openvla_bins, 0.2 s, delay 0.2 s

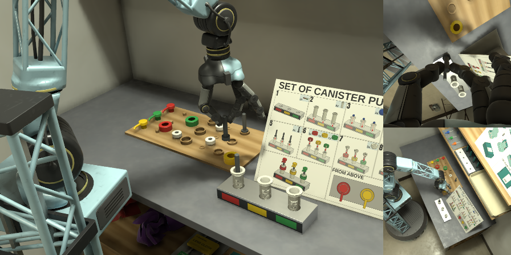R 90 -29 1246, 12 87 48, 96 -23 18, 7, tips 0 -16 175, 30 95 176, 0 14 178, -30 94 176. Camera 1637, -10 -87 -48

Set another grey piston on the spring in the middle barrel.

148 148 103 128 128 127 0 128 128 128 128 128 128 128 128 128 128 128 128
